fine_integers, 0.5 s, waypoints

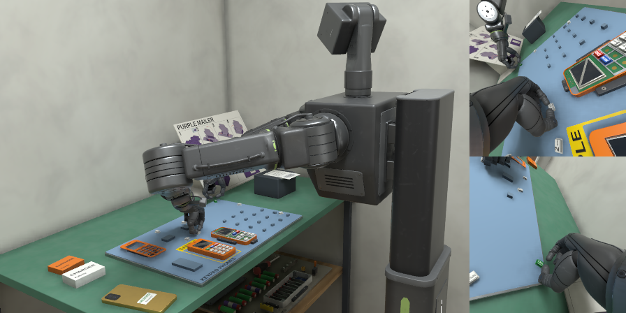R 621 -151 18, 0 0 -100, 61 79 0, 2, tips 14 29 91, 15 51 92, 5 36 62, -8 34 55, -18 33 50. L 491 108 11, 0 1 -100, -26 97 0, 2, tips 15 -28 91, 15 -49 92, 5 -36 59, -8 -34 52, -18 -33 48. Base. Camera -352 1107 545, 56 -80 -23, -82 -57 -3
62139,-15125,1819,-10133,-29715,47,233,1449,2854,9090,1527,5065,9190,504,3629,6233,-795,3357,5544,-1773,3254,5007,49054,10780,1091,-4085,31106,75,231,1451,-2776,9058,1523,-4886,9158,491,-3646,5882,-804,-3367,5248,-1793,-3281,4764,0,0,0

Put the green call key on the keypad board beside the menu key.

62131,-15128,1830,-10133,-29713,38,231,1447,2859,9096,1520,5082,9195,497,3636,6250,-799,3355,5550,-1758,3256,5017,46266,10490,3556,-3531,31181,70,20,1513,-3060,8975,1551,-4676,9054,480,-3639,5926,-804,-3374,5219,-1763,-3275,4839,-6,13,1
